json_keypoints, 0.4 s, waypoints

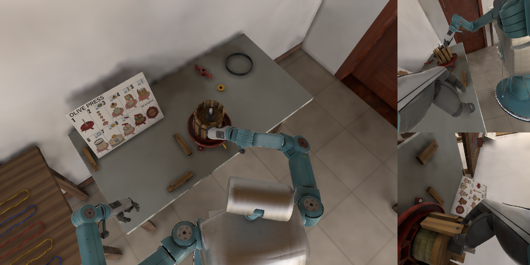R 590 24 942, 71 -5 -70, 8 100 2, 13, tips 15 27 124, 15 65 125, 6 45 63. L 261 442 945, -26 -22 -94, -64 77 0, 20, tips 15 -23 124, 15 -72 126, 6 -43 74. Base. Camera 33 221 2107, 42 -10 -90, -20 -98 1
{"right": {"points": [504.4, 29.3, 1025.8, 588.7, 7.2, 941.6, 591.5, 40.3, 942.3], "thumb": [14.8, 26.9, 124.3], "index": [15.0, 64.8, 125.3], "middle": [6.3, 45.4, 63.0]}, "left": {"points": [291.8, 468.2, 1057.9, 248.0, 456.9, 945.0, 273.5, 426.3, 945.2], "thumb": [14.9, -22.6, 124.4], "index": [14.7, -71.6, 125.9], "middle": [6.2, -43.3, 73.7]}, "base": [0.0, 0.0, 0.000]}

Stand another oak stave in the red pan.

{"right": {"points": [506.1, 30.1, 1017.0, 590.1, 14.3, 932.3, 591.8, 34.2, 932.6], "thumb": [15.3, 37.8, 121.6], "index": [16.5, 55.4, 122.7], "middle": [6.3, 45.3, 63.4]}, "left": {"points": [291.8, 468.1, 1057.9, 248.0, 456.9, 945.0, 273.6, 426.2, 945.2], "thumb": [14.8, -22.7, 124.4], "index": [14.5, -72.0, 125.8], "middle": [6.0, -43.6, 73.6]}, "base": [0.0, -0.1, 0.000]}
